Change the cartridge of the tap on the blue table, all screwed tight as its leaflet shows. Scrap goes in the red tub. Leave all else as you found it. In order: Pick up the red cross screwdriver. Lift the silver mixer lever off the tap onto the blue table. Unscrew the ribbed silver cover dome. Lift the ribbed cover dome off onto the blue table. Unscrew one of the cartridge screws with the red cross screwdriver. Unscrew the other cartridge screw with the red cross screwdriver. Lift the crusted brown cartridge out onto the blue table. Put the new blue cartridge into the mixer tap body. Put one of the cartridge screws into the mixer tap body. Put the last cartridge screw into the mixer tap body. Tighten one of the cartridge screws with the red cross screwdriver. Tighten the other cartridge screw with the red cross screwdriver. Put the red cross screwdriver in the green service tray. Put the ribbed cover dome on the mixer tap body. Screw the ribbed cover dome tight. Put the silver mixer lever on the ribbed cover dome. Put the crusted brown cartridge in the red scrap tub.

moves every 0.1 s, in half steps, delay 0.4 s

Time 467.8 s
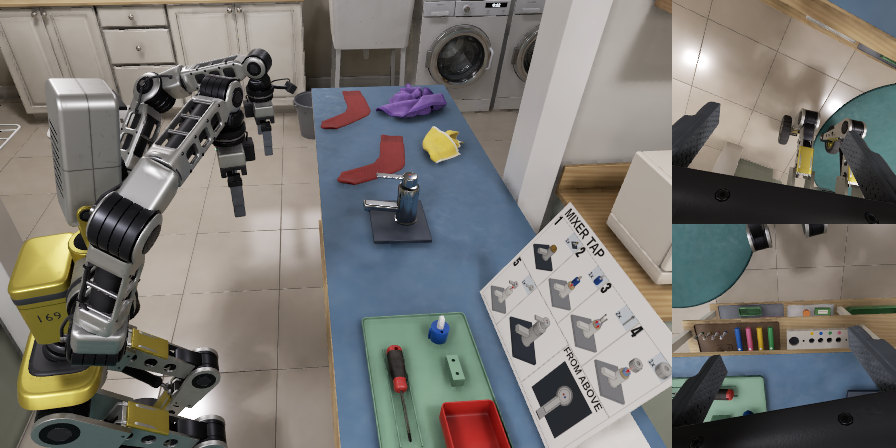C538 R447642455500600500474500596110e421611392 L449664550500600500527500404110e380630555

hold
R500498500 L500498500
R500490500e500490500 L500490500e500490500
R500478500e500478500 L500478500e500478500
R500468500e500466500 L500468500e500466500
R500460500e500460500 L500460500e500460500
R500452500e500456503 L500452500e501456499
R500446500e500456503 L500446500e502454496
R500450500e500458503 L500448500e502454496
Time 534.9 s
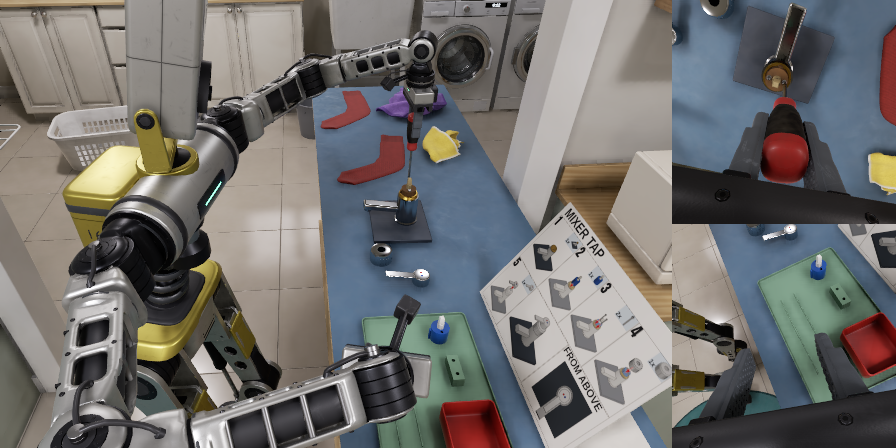C538 R517653366512571570598500482055e440616308 L546650537499600500489500599029e479618549

L501506501499382501500
L500506500499380501500e496498501
L501506499499380501500
L501506499499382501500
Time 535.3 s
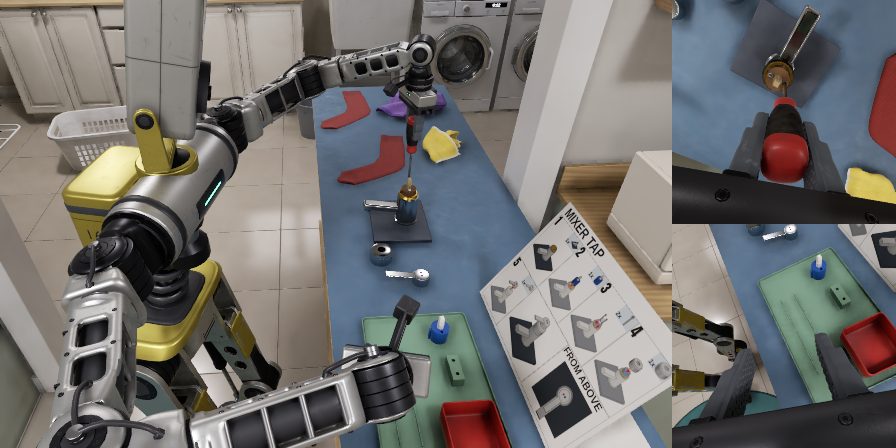C538 R516653366512571570598500482055e440616308 L546651537500600500468500595029e479619550

L501506499499382501500
L500504500499382501500
L500504500499382501500
L500504500499382501500e496496501
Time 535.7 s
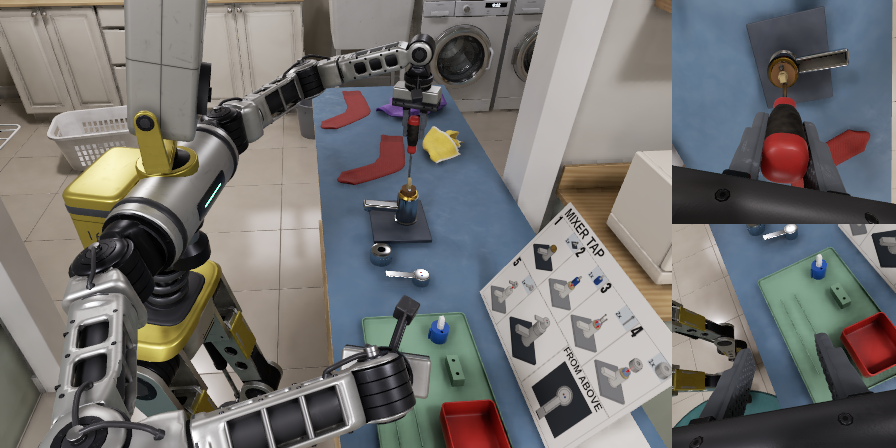C538 R516653366512571570598500482055e440617308 L546651537501600499404501528029e478619550

L501504499499382501500
L501504499499382501500
L501504499499382501500
L500504500499382499500
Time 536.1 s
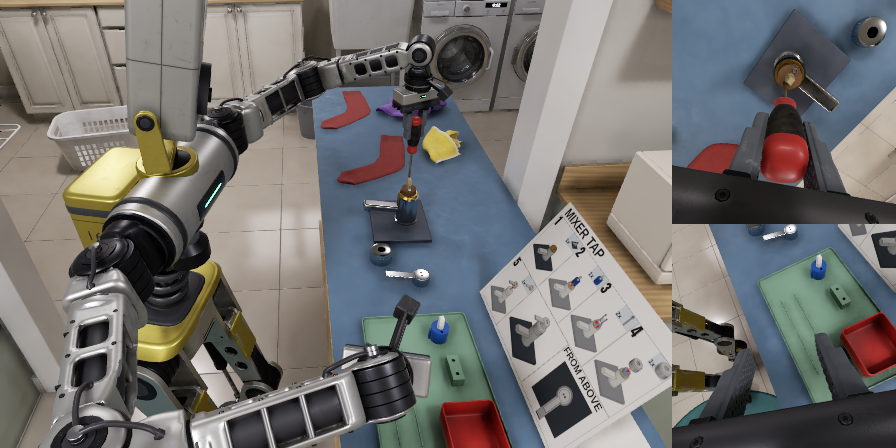C538 R517653366512571570598500482055e440616308 L546652537501600500416501446029e479620550

L500504500499382499500
L500504500497382500500e500498500
L501504499497382500500
L501504499499382499500
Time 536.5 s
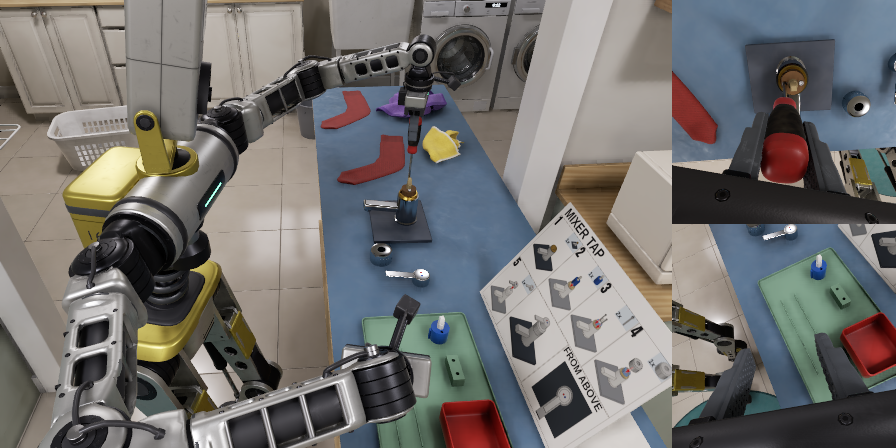C538 R517653366512571570598500482055e440616308 L546652537500600501475501403029e479619550

L501504499500382500500
L501504499499382499500
L501504501499382499500e499496501
L501504501499382499500
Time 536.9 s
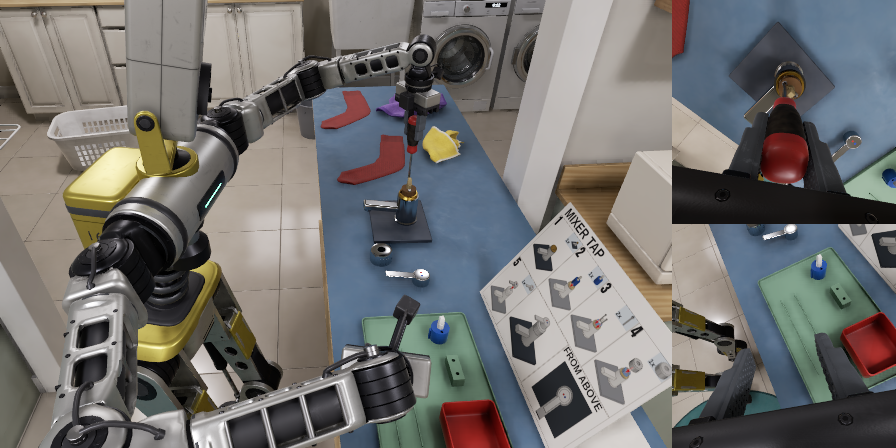C538 R516653366512571570598500482055e440617308 L546652537500600501566501425029e479619550

L501504501499382499500
L500504500500382500500
L501504499500390500500
L501504501500430500500
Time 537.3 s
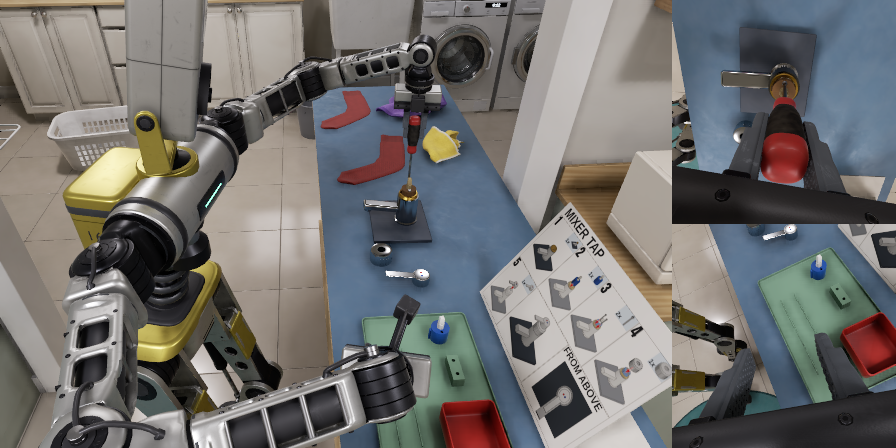C538 R517653366512571570598500482055e440616308 L546651537499600501600501500029e479619549

L501504501500472500500
hold
L500504500500500500500
hold
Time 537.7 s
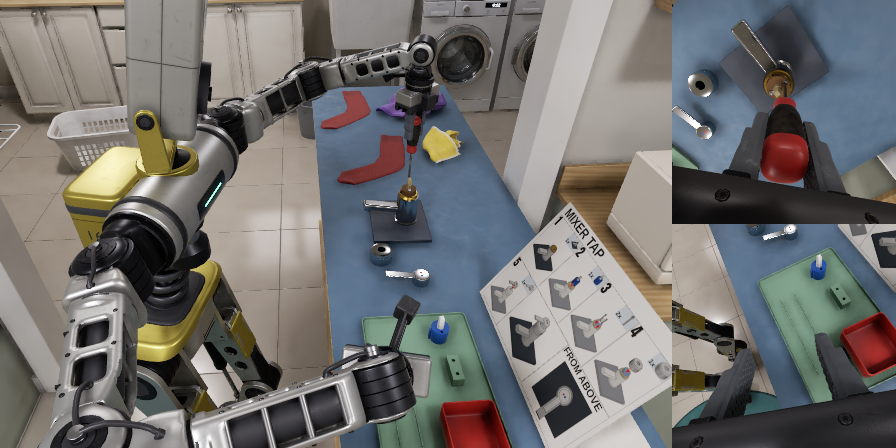C538 R517653366512571570598500482055e440616308 L546651537499600501566500575029e480620549

L500500500
L500496500500508500500
L500494500500550500500
L500494500500594500500e501492499
L500498500500616500500
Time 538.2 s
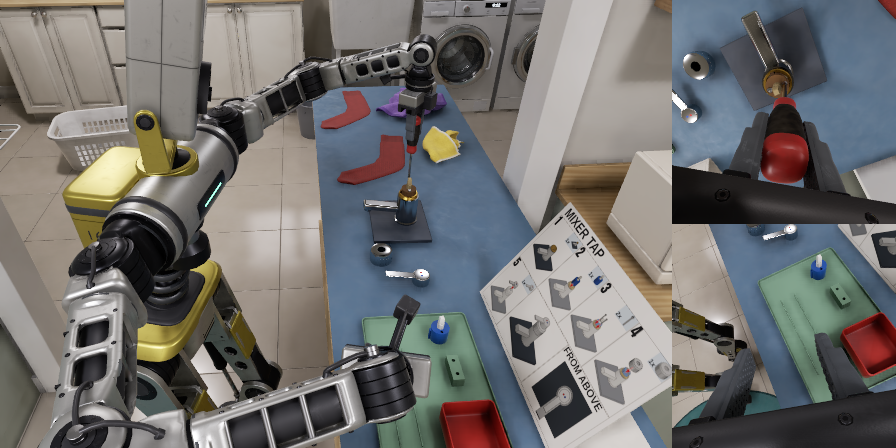C538 R517653366512571570598500482055e440616308 L546651537499600500557500582029e480620549

L501500501500620500500
L501500501500622500500
L500500500500622500500
L500500500501622499500e494494503
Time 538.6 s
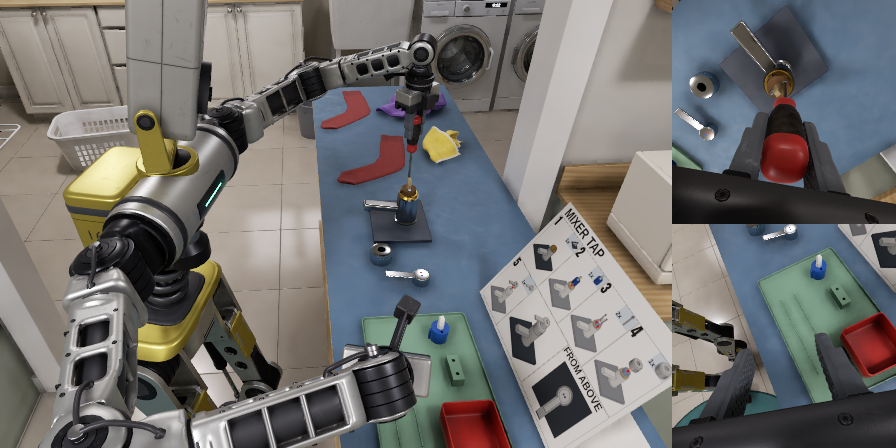C538 R517653366512571570598500482055e440616308 L546651537499600501582501558029e480619549

L500498500501622499500
L500498500500620500500
L500500500500620500500
L500500500500622500500
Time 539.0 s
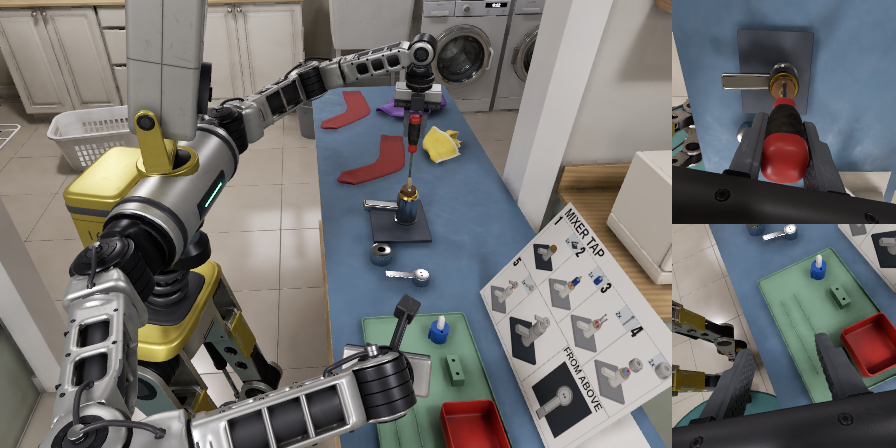C538 R517653366512571570598500482055e440616308 L546651537500600501596501473029e480620549

L500500500500622500500
L500500500500622500500e500496500
L500500500500622500500
L499500499500620500500
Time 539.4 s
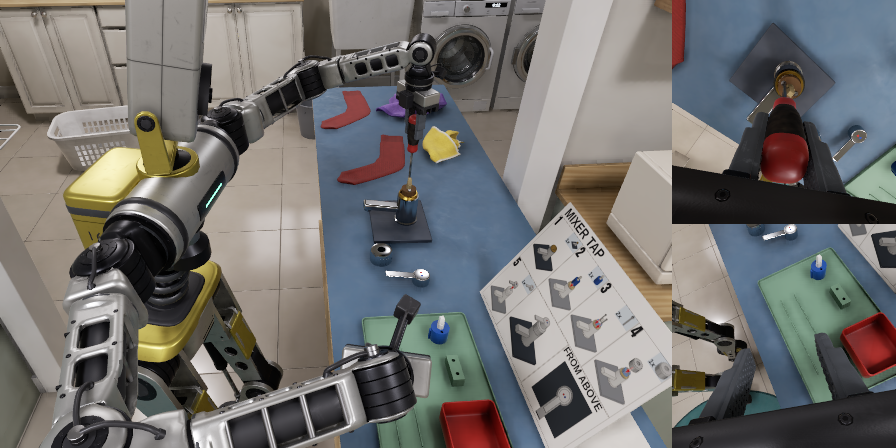C538 R517653366512571570598500482055e440617308 L546651537501600501540500409029e479619550

L499500499500620500500
L501500499500622500500
L500500500500622500500e500496500
L500500500499622499500
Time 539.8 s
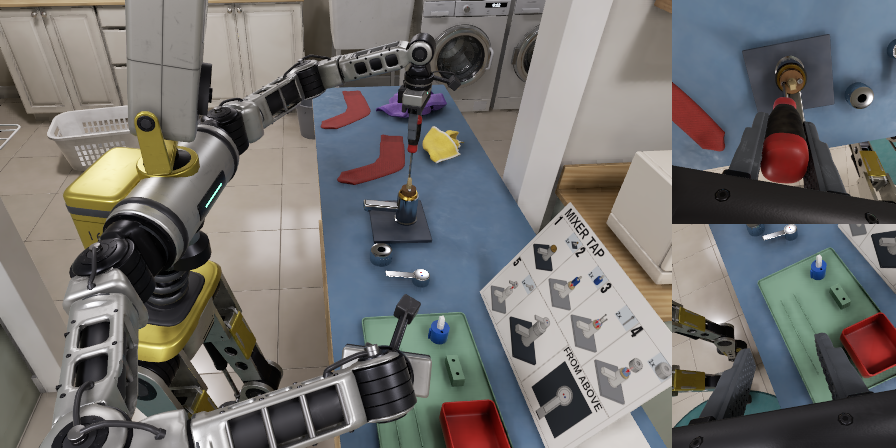C538 R517653366512571570598500482055e440617308 L546651537501600500464500407029e479619550

L500500500499622499500
L500500500501622499500
L500500500501612499500
L500504500500572500500
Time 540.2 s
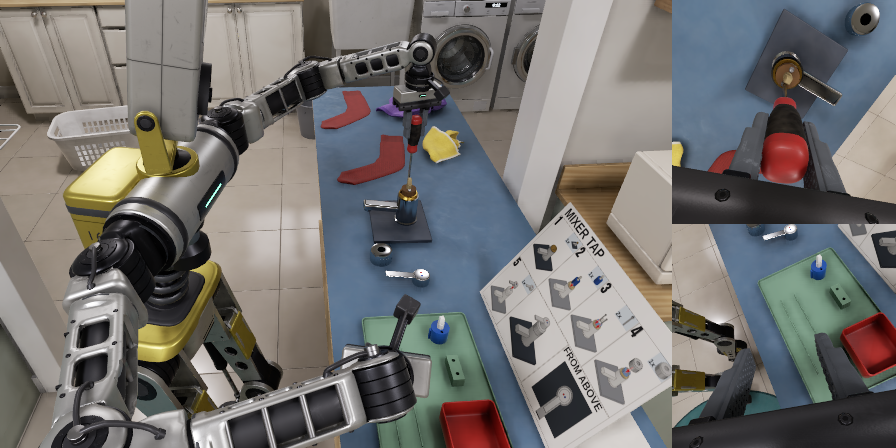C538 R517653366512571570598500482055e440616308 L546651537500600499402500480029e479619549

L500508500500520500500
L499508499500456500500e494496503
L499506499499406501500e494496503
L500506500499382501500
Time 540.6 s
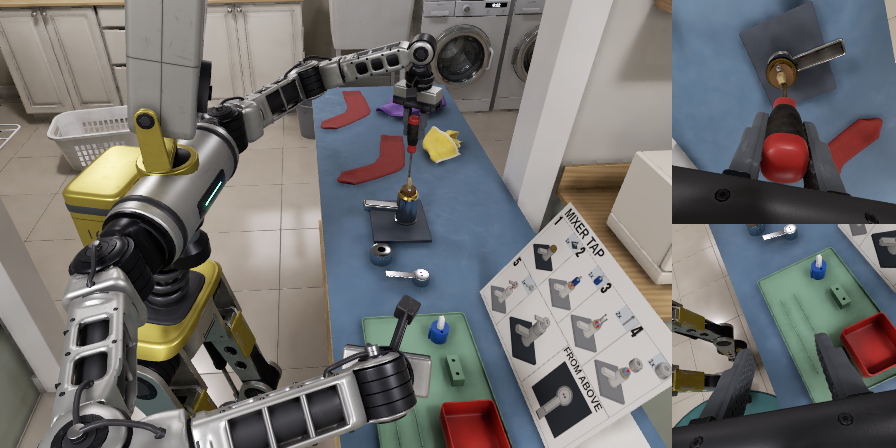C538 R517653366512571570598500482055e440616308 L546651537500600499421500561029e479619549

L500506500499376501500
L500506500497376500500
L500506500497376500500
L501506499497376500500e499498501
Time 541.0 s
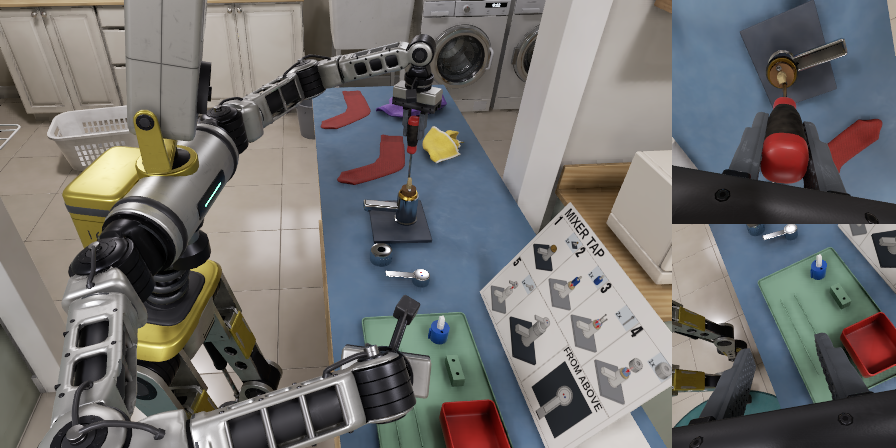C538 R516653366512571570598500482055e440616308 L546651537501600500410501543029e479619550

L501506499499376501500
L501506499497378500500
L501506499497378500500
L501506499497376500500
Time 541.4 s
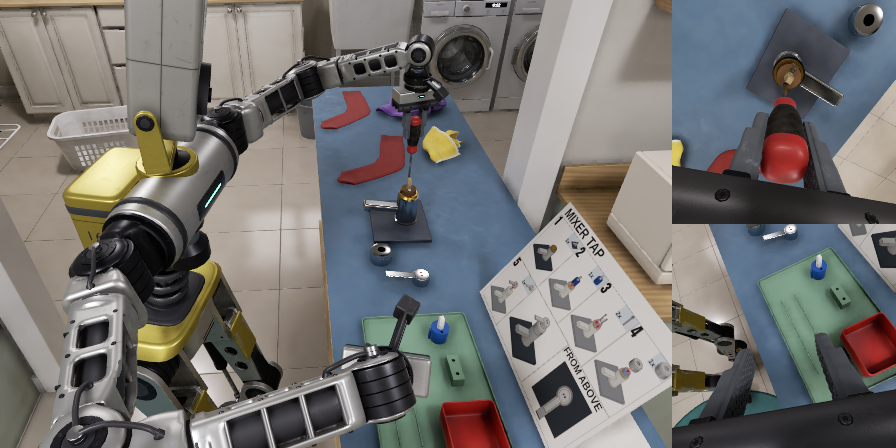C538 R516653366512571570598500482055e440616308 L546651537502600500410501457029e478620550

L501506499497376500500e500500500
L501506499497376500500
L503506500497376500500
L503506500497376500500
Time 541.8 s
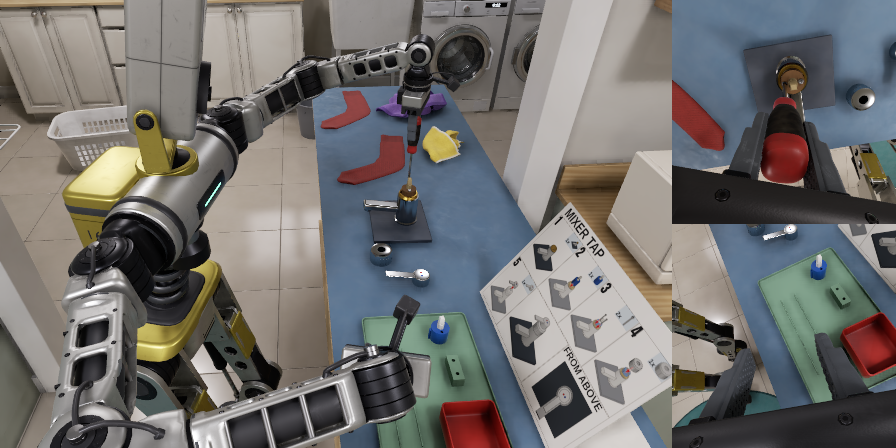C538 R516653366512571570598500482055e440616308 L546651537501600501476501403029e478619550

L501506499499376499500e500498500
L501506499499376499500
L500506500499376499500
L501506501499376499500
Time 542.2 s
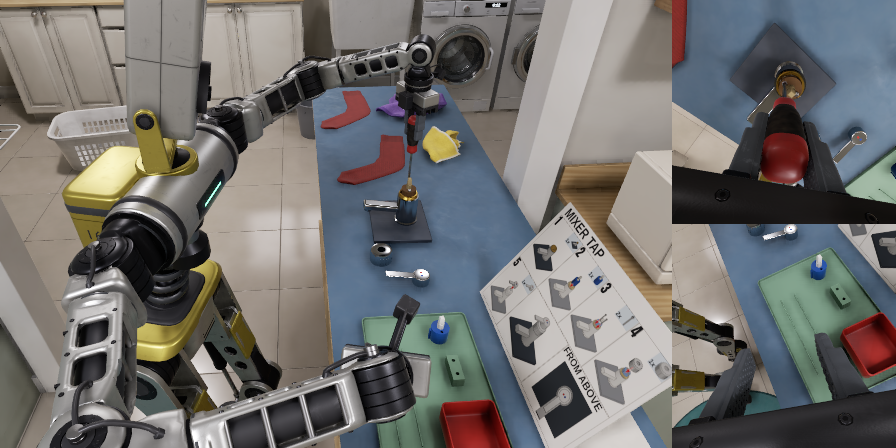C538 R516653366512571570598500482055e440616308 L546651537501600501551501414029e479620550

L501506501499378501500e501498499
L501506501499376501500
L500506500500384500500
L500506500500426500500
